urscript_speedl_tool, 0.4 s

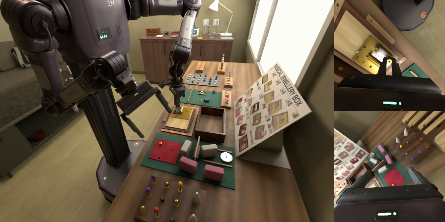R -55 320 383, 52 82 -22, -74 32 -59, 110. L 31 503 749, 0 100 0, -35 0 94, 13. Base. Camera 550, -3 59 81, 100 5 0

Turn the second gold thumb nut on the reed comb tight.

speedl(in_tool([0.000, 0.000, 0.000, 0.00, 0.00, 0.00]), a=5) # right
rq_move(0) # right
speedl(in_tool([0.000, 0.000, 0.000, -0.02, 0.00, 0.54]), a=5) # left
rq_move(190) # left
set_base([0.000, 0.000, 0.000])
